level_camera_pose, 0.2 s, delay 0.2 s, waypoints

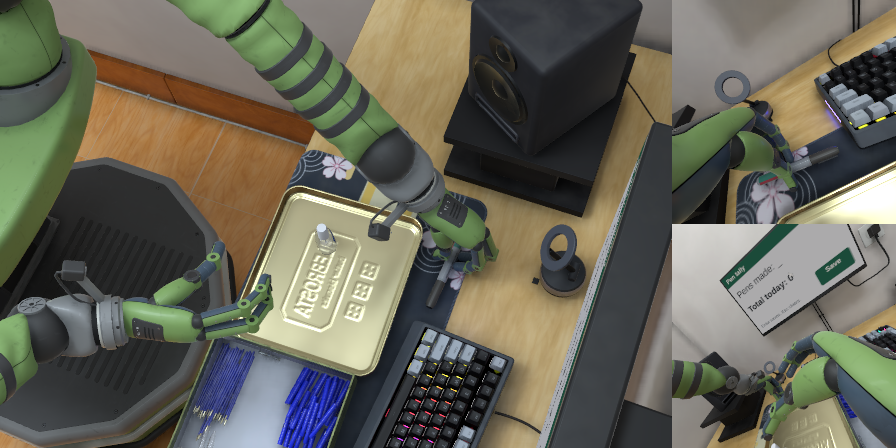R -240 1088 418, 65 34 68, 75 -15 -65, 71, tips 15 -2 145, 23 84 144, 6 84 144. L 26 1290 501, -7 100 -1, -94 -7 35, 20, tips 14 -24 147, 23 -58 144, 6 -60 144. Camera 1309, -10 91 40, 99 11 0
R440772355565534568575485435071t500500500i500500500m500500500 L506823375493600499406493535020t500500500i500500500m500500500

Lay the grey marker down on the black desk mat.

R440772354565534568575485435071 L506823375493600499406493535033t501507500i500493500m500493500
